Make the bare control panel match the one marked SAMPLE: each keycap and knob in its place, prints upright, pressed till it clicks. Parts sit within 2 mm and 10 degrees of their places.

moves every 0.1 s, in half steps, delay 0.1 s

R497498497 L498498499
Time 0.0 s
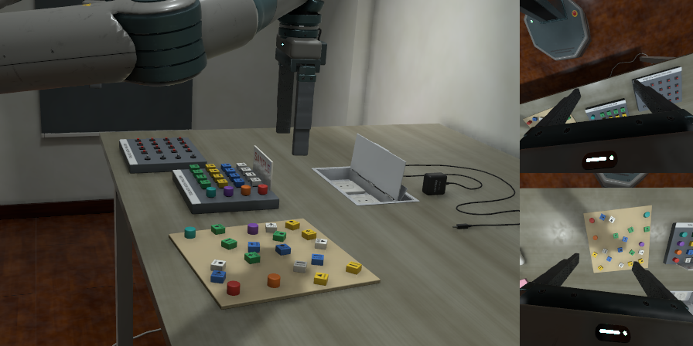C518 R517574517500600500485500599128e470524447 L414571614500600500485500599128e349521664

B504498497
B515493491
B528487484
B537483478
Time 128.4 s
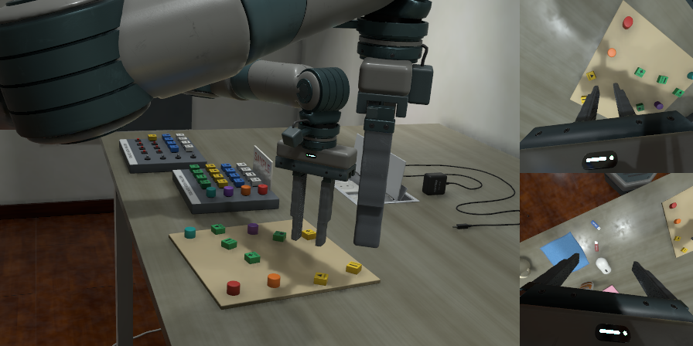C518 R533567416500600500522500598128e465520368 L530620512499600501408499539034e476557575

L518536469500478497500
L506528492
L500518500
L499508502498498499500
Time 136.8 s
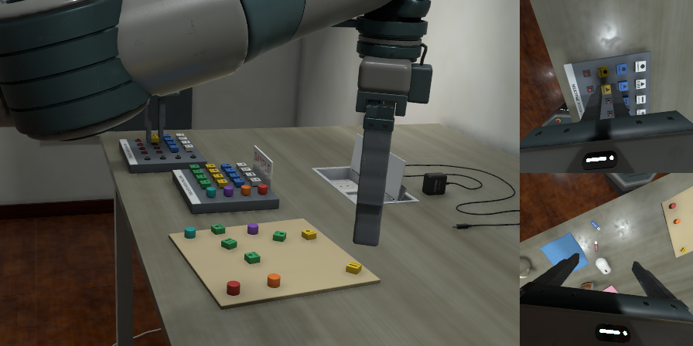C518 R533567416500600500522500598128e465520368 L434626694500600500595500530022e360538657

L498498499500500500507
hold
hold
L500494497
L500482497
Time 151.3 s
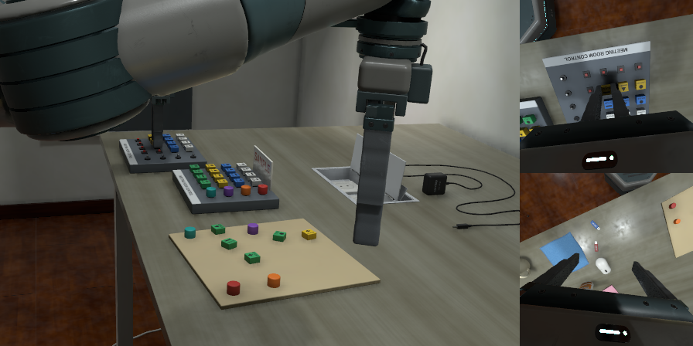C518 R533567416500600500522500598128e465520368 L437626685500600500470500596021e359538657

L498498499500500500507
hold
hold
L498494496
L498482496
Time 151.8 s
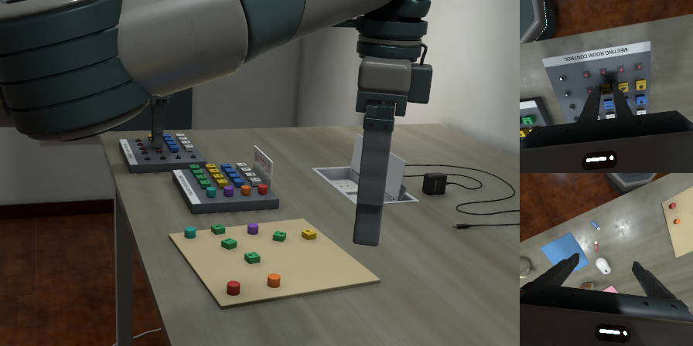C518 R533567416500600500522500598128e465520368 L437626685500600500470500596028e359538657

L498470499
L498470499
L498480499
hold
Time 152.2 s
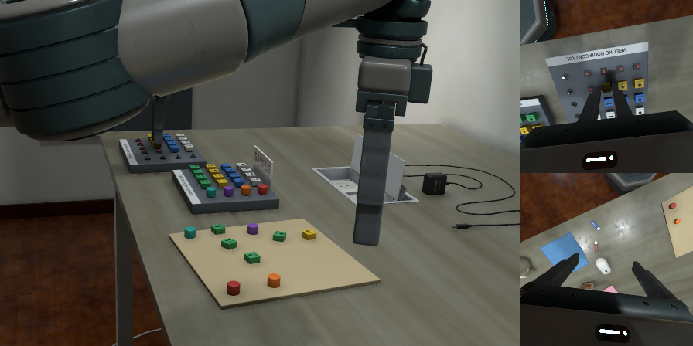C518 R533567416500600500522500598128e465520368 L437623685500600500470500596028e358537657

hold
hold
L500496497500500500481
hold
hold
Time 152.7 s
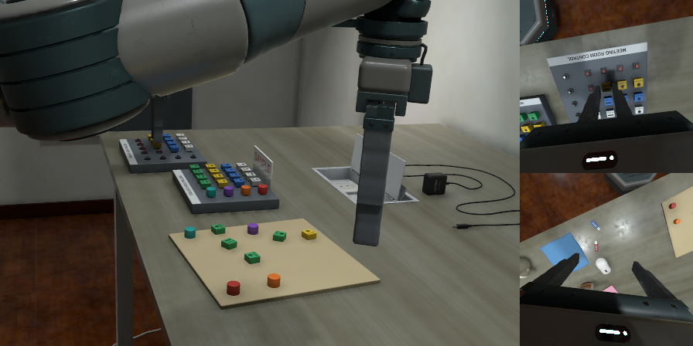C518 R533567416500600500522500598128e465520368 L437622685500600500470500596008e358537657

hold
L498500499
L498506499
L498514499
L498518499
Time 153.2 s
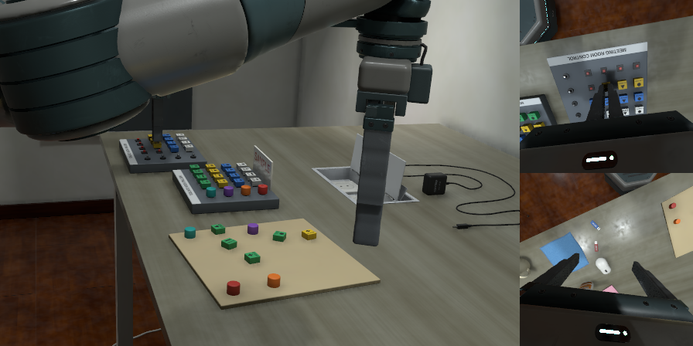C518 R533567416500600500522500598128e465520368 L437623685500600500470500596008e359537657

L498518499
L497518498
L497520498
hold
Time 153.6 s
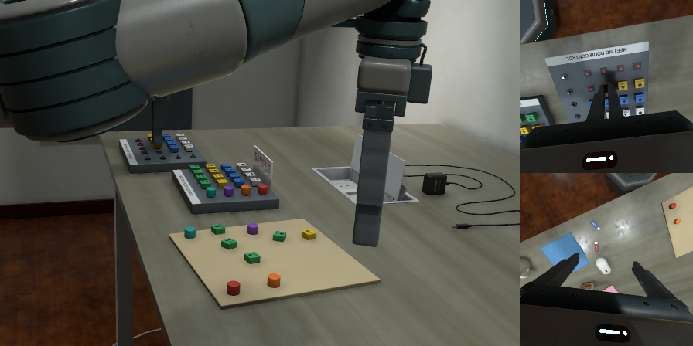C518 R533567416500600500522500598128e465520369 L437624685500600501470499595008e359537657

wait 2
L500500497
L503482492
L518468469500498500500
L537456443500496500526
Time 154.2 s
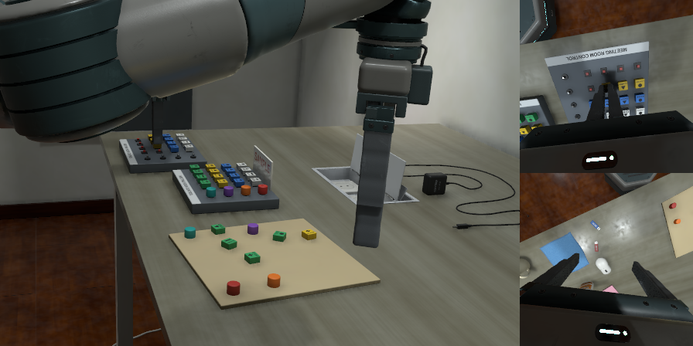C518 R533567417500600500522500598128e465520369 L438624685500600500470500596008e359537657

L557458413500494500500
L575466391500494500500
L587474375500492500500
L596480367498492499500
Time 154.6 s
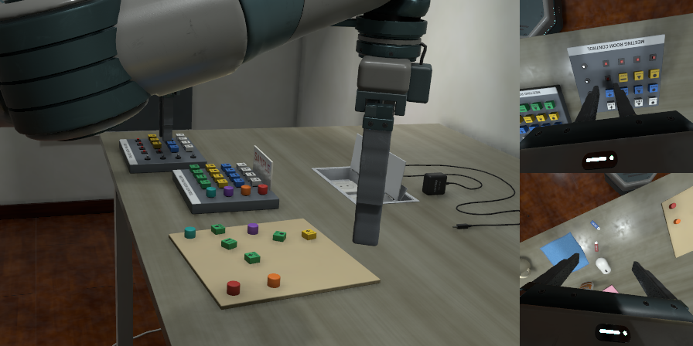C518 R533567416500600500522500598128e465520368 L448617671500600501467499594034e366539658

L599484359498492499500
L600486355498492499500e611528498
L600488355500492500500e622526490
L601490353500492500500e632520483
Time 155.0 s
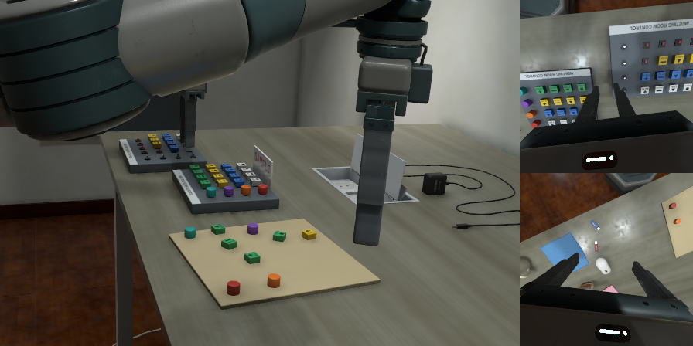C518 R533567416500600500522500598128e465520368 L465615647500600500463500593034e383544658

L601492356500492500500e639522473
L601494356498492499500
L600496355498492499500
L600498355498494499500
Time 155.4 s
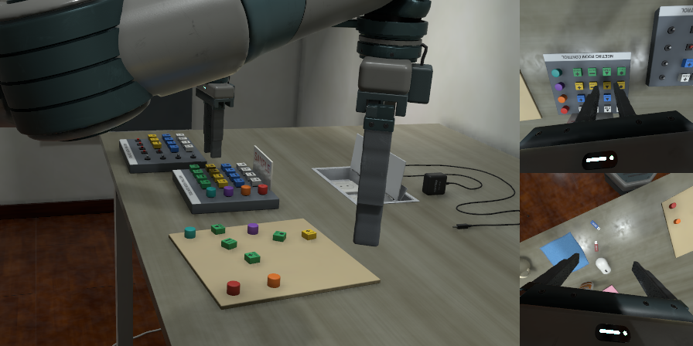C518 R533567416500600500522500598128e465520368 L482614623500600501458499591034e406547653

L600500355500494500500
L601502356500492500500e646518424
L601504356500492500500e644514413
L601506356498492499500e639512403
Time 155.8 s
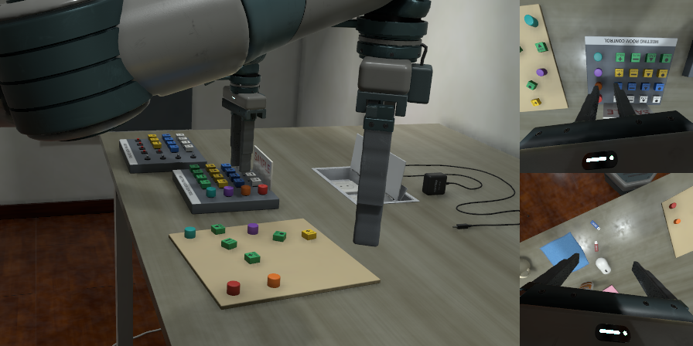C518 R533567416500600500522500598128e465520368 L500615599499600501454499589034e430551641

L600508355500492497500
L599512357500492497500
L597514363500492497500
L590518372500492497500
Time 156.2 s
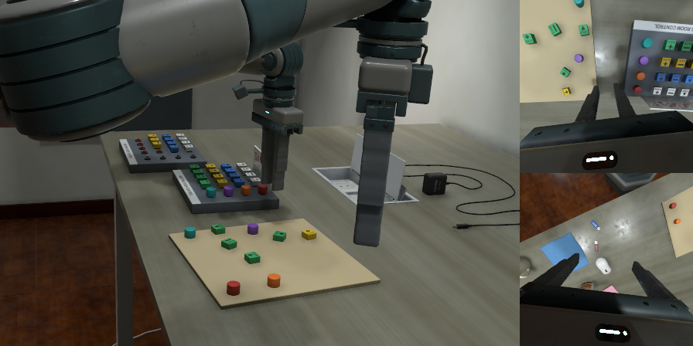C518 R533567416500600500522500598128e465520368 L517616575499600500450499587034e451553623

L578524388500494497500
L562530409500494497500e563514408
L541534441
L521536471
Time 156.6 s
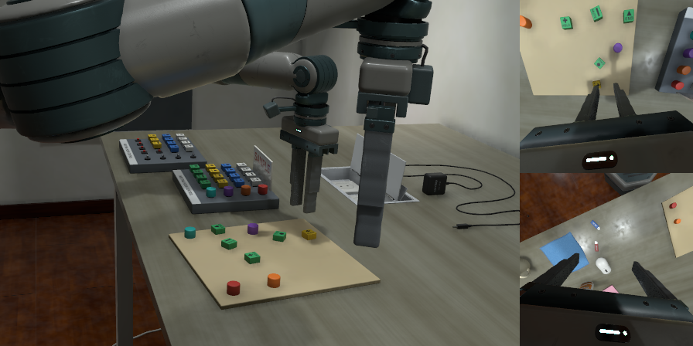C518 R533567416500600500522500598128e465520368 L530621557499600500447499585034e463556607

L507528490
L501518498
L500508500
hold
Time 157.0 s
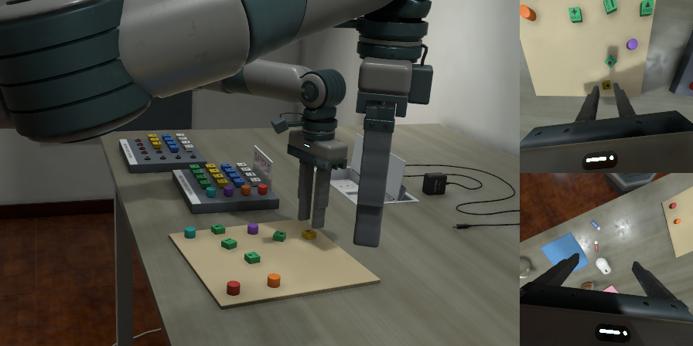C518 R533567416500600500522500598128e465520368 L532625555500600500446500584034e463558605

L497500500500498500500
hold
hold
hold
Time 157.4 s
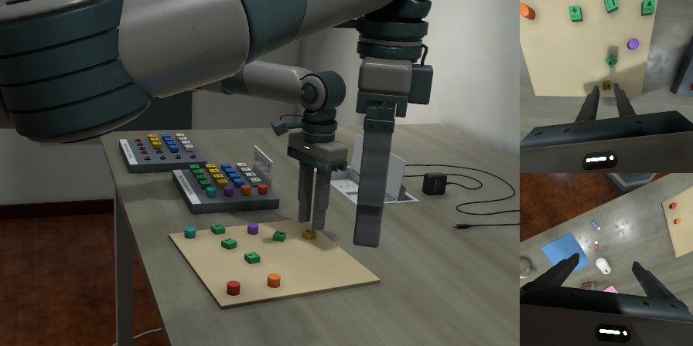C518 R533567416500600500522500598128e465520368 L532626555500600500445500584034e463558605

L496510502
L496522502500502500500
L496532502
L497530500
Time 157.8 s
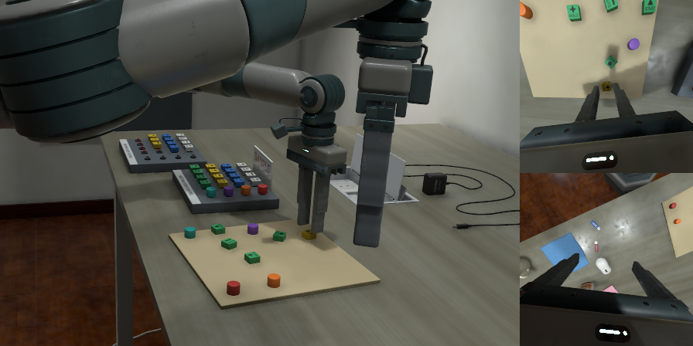C518 R533567416500600500522500598128e465520368 L532629555500600500446500584034e463559605

L497522500
L497512500
hold
L497500500500500500466
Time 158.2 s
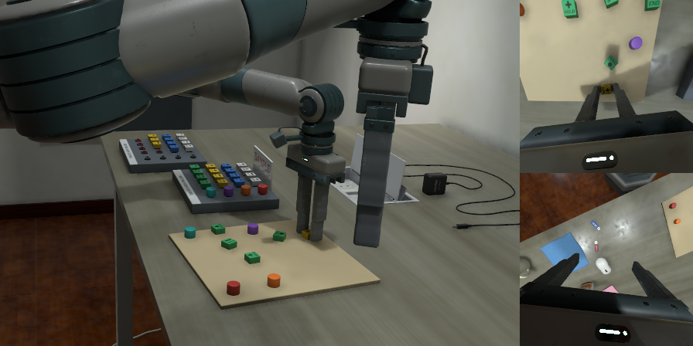C518 R533567416500600500522500598128e465520368 L531632555500600500446500584034e463561605

hold
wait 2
L499496502
L499482502
L496466505
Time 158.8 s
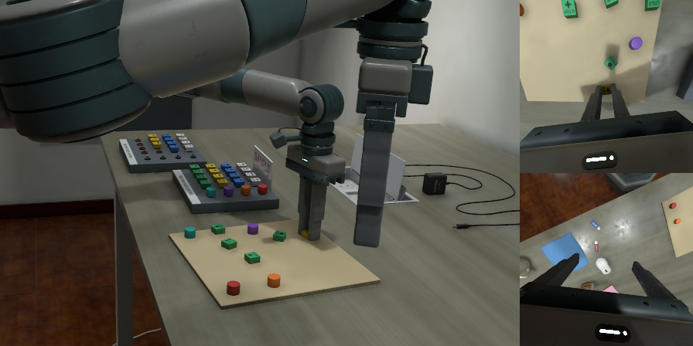C518 R533567416500600500522500598128e465520368 L531632555500600500446500584021e463561605

L484446518501510498500
L469436539500520500500
L446434570500534500500e456464572
L428440594499544502500e438466591
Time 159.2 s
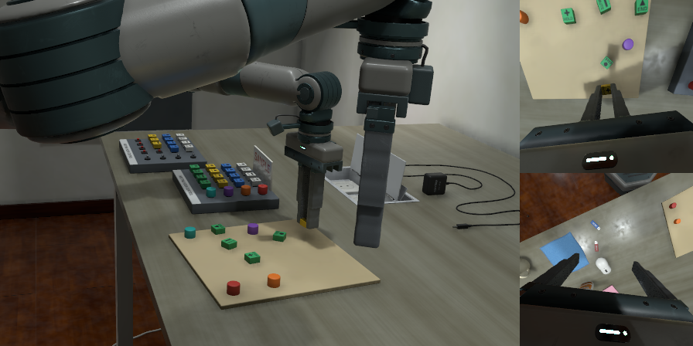C518 R533567416500600500522500598128e465520368 L529624559500600501452500588022e459556612

L414450613499552502500e417470605
L404460623499554502500e407474605
L399466629500554503500
L397472633500554503500
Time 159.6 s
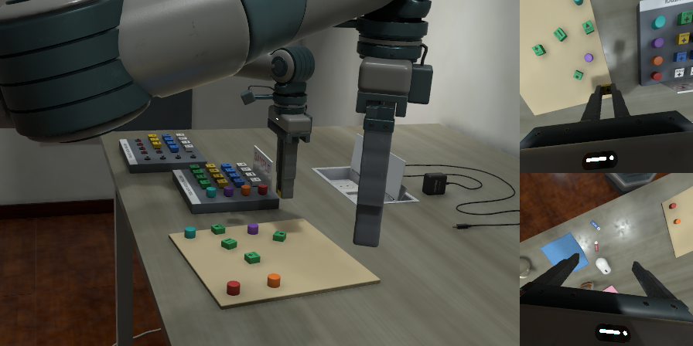C518 R533567416500600500522500598128e465520368 L515616577501600500480500598022e443551630

L397478633500554503500
L396482634500554503500
L394486633502554501500
L397488633502554501500
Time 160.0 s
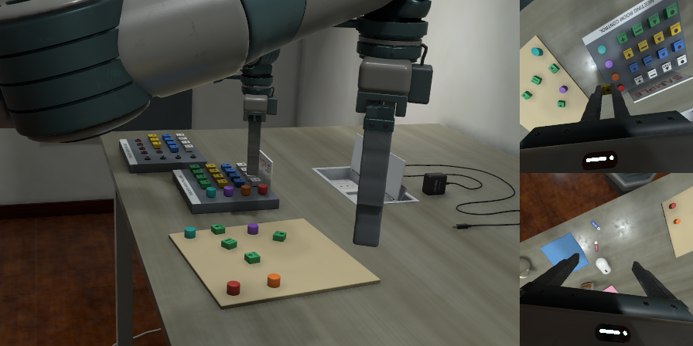C518 R533567416500600500522500598128e465520368 L498612599500600500511500599022e422549646

L397492633500554500500
L397494633500556500500
L397496633502556501500
L397496633502554501500
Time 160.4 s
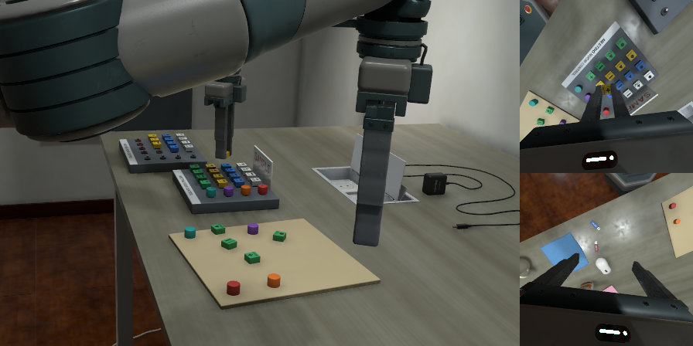C518 R533567416500600500522500598128e465520368 L481611622501600500542500591022e398546655

L398498631502554501500
L397502633502554501500
L397504633500556500500
L398508631500554500500
